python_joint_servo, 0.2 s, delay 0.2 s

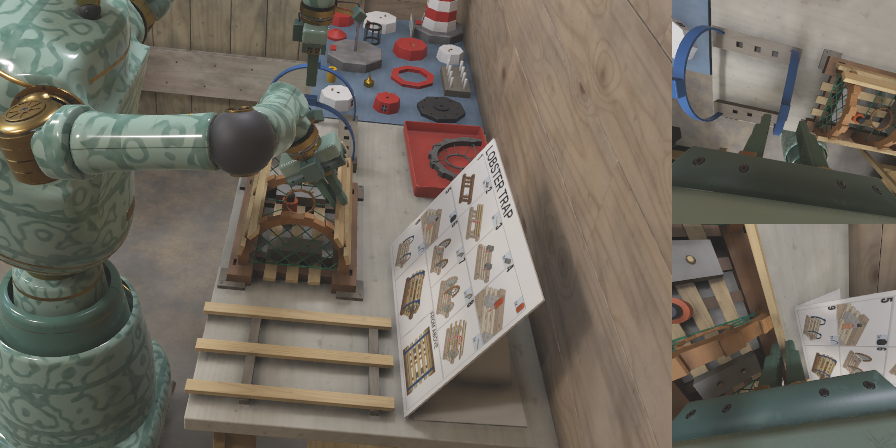R joints 118 16 -111 109 -141 86 -14, 550 -28 122, 54 0 -84, 84 0 54, 7. L joints 132 55 -108 110 -108 111 17, 478 272 216, 0 0 -100, 0 -100 0, 36. Torso joints 226. Base. Camera 506 -1212 956, 3 80 -60, 100 3 9
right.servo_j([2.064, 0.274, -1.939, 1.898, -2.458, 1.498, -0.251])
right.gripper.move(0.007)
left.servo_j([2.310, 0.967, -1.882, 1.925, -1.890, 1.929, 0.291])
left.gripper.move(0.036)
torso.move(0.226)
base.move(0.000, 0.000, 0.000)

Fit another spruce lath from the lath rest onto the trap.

right.servo_j([2.077, 0.248, -2.006, 1.990, -2.662, 1.546, -0.092])
right.gripper.move(0.000)
